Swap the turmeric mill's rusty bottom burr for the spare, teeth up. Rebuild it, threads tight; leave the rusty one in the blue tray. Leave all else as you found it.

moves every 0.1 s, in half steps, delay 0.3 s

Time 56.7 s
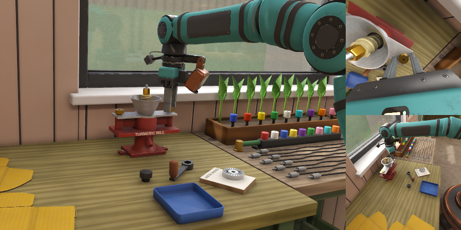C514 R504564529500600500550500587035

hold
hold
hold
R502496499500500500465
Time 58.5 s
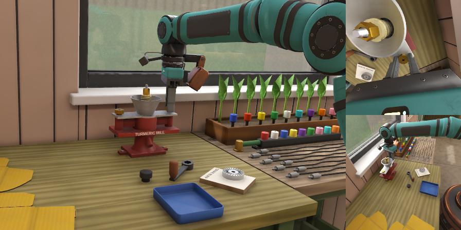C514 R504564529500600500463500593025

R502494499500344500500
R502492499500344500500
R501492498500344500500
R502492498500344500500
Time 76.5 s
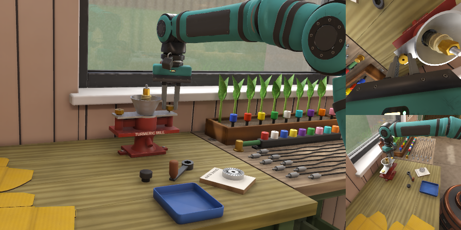C514 R504563530501600500404501473023

R501496499500352500500
R502496499500390500500
R502496499500436500500
hold
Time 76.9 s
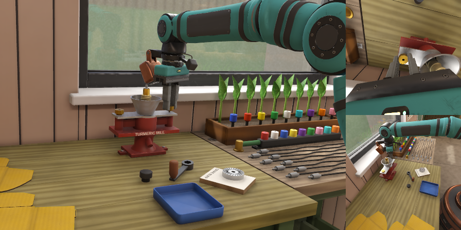C514 R504563529500600500455500411023

R502496500500492500500
hold
hold
R502498498
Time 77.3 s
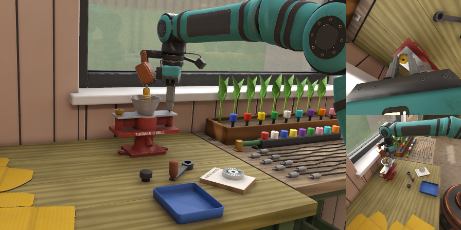C514 R504563530500600500492500400023

R504486498500502500500
R506466498500506500500
R524458496500524500500
R556472493500550500500
R589504490500572500500
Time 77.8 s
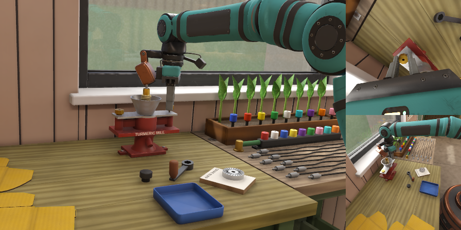C514 R504562530500600500492500400023

R613538486500584500500
R621566486500584500500
R617584485500580500500
R609598486500576500500
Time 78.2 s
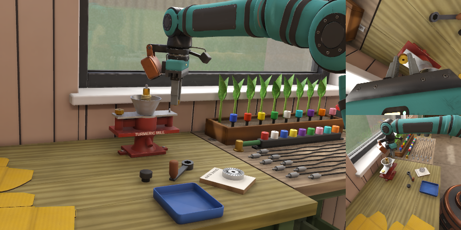C514 R513559529500600500467500406023

R599606488502572499500
R583610488501564499500
R562608492501554499500
R540594493500540500500
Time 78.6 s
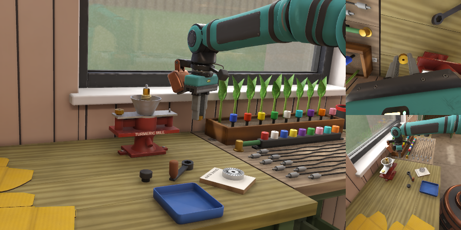C514 R530573527500600500430500428023

R522574495
R509548496
R504524497
R501508498
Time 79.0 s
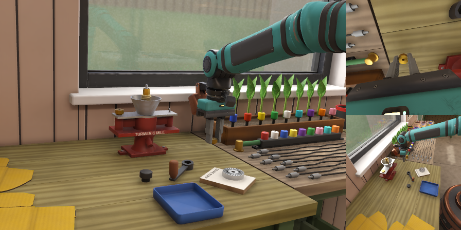C514 R540589526500600500413500451023

hold
hold
R500500500500500500516
hold
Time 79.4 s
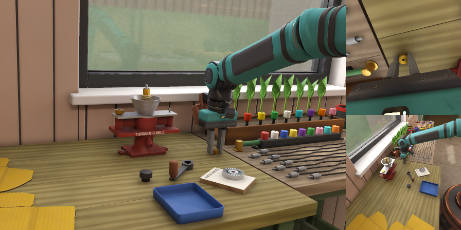C514 R541594525500600500411500454023

hold
hold
R501484498
R501464498
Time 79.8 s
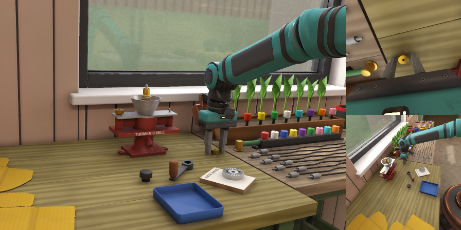C514 R541594526500600500411500454039

R499432497500502500500
R493398496500506500500
R485374494500510500500
R472362493500512500500
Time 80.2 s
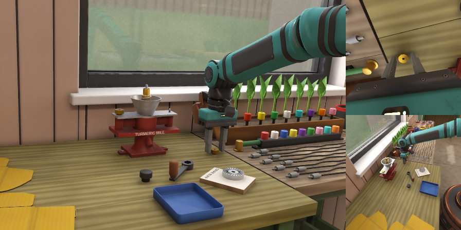C514 R541590526500600500411500454039

R458362490500514500500
R442366486500516500500
R427374483500520500500
R411384480500522500500
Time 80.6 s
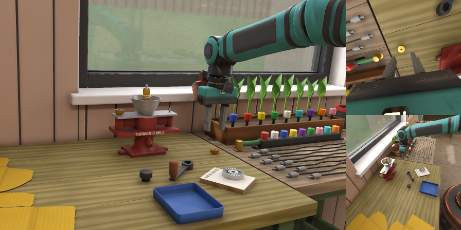C514 R537571525500600500409500459039

R397398477500524500500
R385412476500526500500
R376426473500526500500
R369438471500528500500
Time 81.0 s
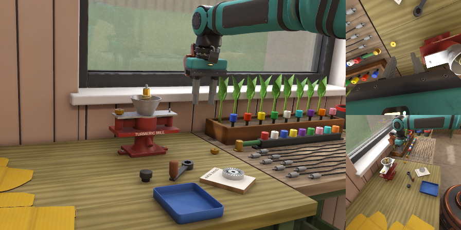C514 R524552522500600500405500469039

R365452469500528500500
R361466469500530502500
R359478469500530502500
R359492470500532502500
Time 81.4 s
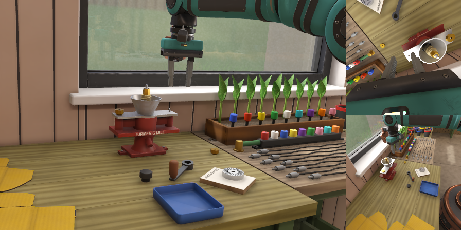C514 R505542518501600500401501484039

R364506471500532500500
R373524473500534500500
R400548478500530502500
R437574485500522502500
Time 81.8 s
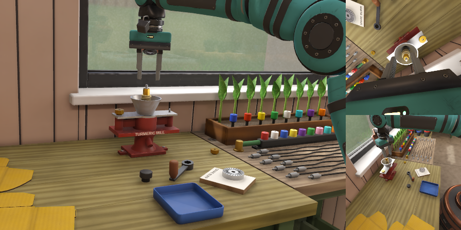C514 R483540514501600500400501500039

R471594491
R493600495
R500592498
R502572498
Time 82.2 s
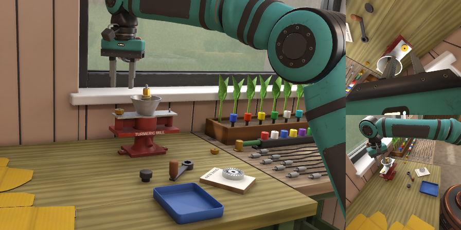C514 R469550511501600500401501514039

R502548500
hold
hold
hold
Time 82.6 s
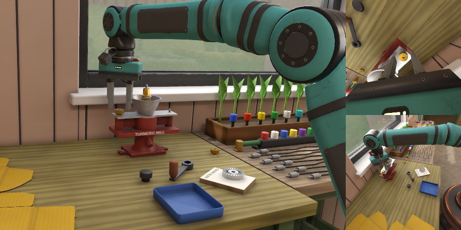C514 R469563511500600500401500514039

hold
R502498498500502500461
hold
hold
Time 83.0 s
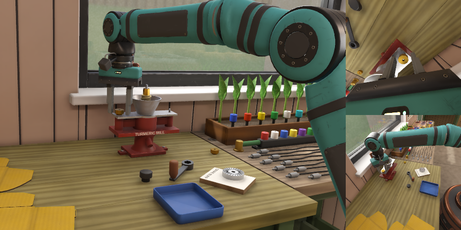C514 R469564511500600500401500514039

R502498498500500500500
R502498498500492500500
R502498500500458500500
R502498500500416500500
R502498500500382500500
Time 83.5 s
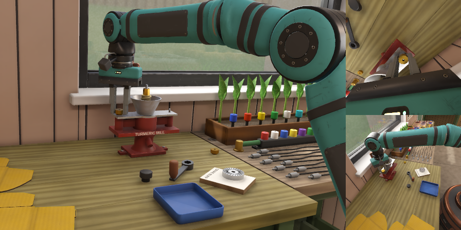C514 R469564511500600500401500515025

R502498500500366500500
R502496498500360500500
R503496499500358500500
R501496498500358500500
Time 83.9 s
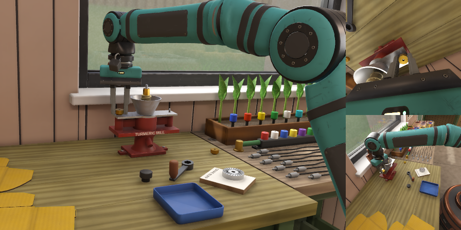C514 R469564511500600500406501465023

R501498499500358500500
R502496499500358500500
R501496497500358500500
R501496498500358500500
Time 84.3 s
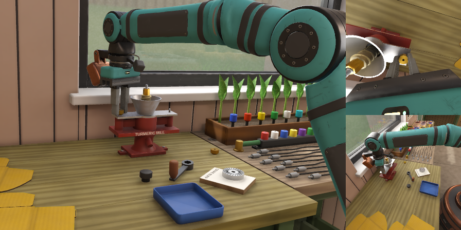C514 R469564511500600500457501410023

R502496498500358500500
R500496498500358500500
R501496498500358500500
R501496498500358500500
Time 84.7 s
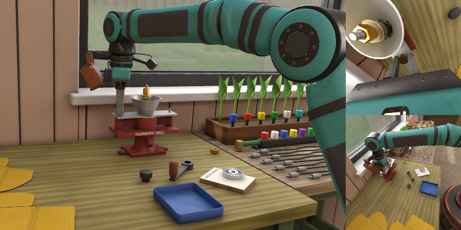C514 R469564511500600501531500405023

R503496497500358500500
R502496496500358500500
R501496497500358500500
R501496497500358500500
